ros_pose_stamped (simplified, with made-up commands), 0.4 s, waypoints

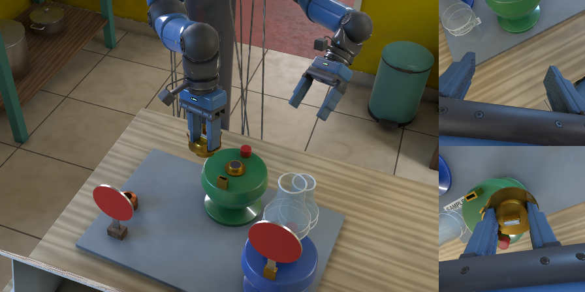R 596 -213 209, 20 0 -98, -84 -52 -17, 42. L 524 64 185, 40 -63 -66, -91 -27 -30, 94. Base. Camera 1480 -463 1040, -70 22 -68, 28 96 3
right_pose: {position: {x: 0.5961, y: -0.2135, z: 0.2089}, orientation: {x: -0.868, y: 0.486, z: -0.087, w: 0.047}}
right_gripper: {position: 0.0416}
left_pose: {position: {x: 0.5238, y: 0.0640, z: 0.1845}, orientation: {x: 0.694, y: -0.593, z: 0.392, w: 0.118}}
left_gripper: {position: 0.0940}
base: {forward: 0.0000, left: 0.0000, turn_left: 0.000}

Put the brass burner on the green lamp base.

right_pose: {position: {x: 0.6275, y: -0.1812, z: 0.2077}, orientation: {x: -0.925, y: 0.367, z: -0.089, w: 0.050}}
right_gripper: {position: 0.0318}
left_pose: {position: {x: 0.5237, y: 0.0642, z: 0.1846}, orientation: {x: 0.693, y: -0.593, z: 0.392, w: 0.118}}
